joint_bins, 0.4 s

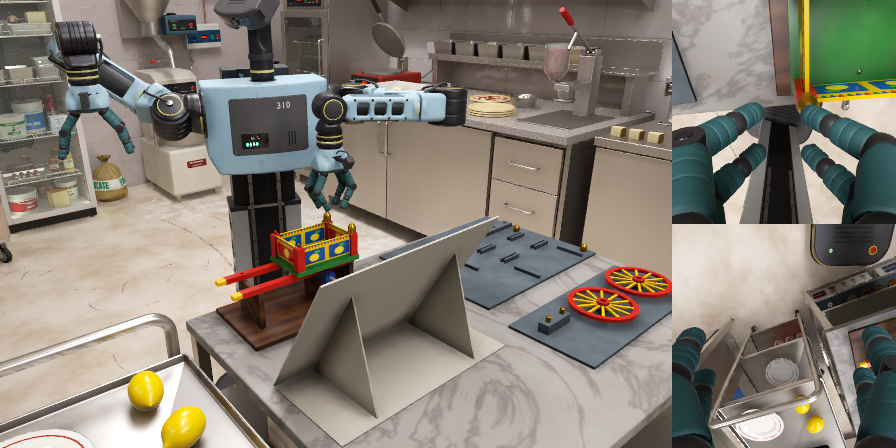R joints 44 132 -20 125 -48 97 104, 261 -397 364, 0 0 -100, 0 100 0, 112, tips 19 -66 131, 19 66 131, -19 66 131, -19 -66 131. L joints 93 43 -85 132 -84 93 14, 323 95 205, 2 -1 -100, 26 -97 2, 26, tips 18 19 129, 19 -23 131, -19 -22 131, -19 22 131. Torso joints 717. Base. Camera 1523 -227 645, -90 25 -37, 28 96 -2

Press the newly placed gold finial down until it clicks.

128 128 128 128 128 128 128 255 128 128 128 128 128 128 128 128 128 128 128 128 134 127 135 127 138 133 128 72 129 130 129 128 128 128 128 128 128 128 128 128 128 128 128 128
